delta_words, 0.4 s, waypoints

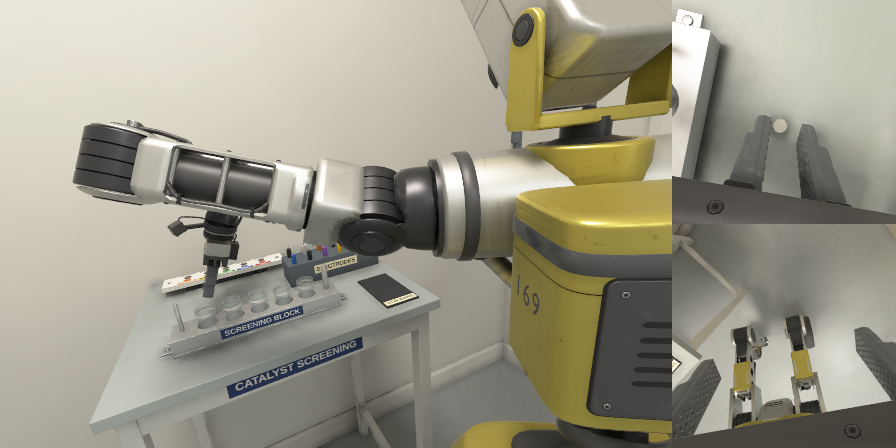R 434 67 637, 0 100 0, 99 0 -17, 110. L -318 288 604, -34 93 -13, -38 -1 93, 23. Base. Camera 346, -3 27 96, 99 11 0

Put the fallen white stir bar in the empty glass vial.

R left 1 L right 2 down 10 away 1 tipnear 5 tipleft 12 B500500500
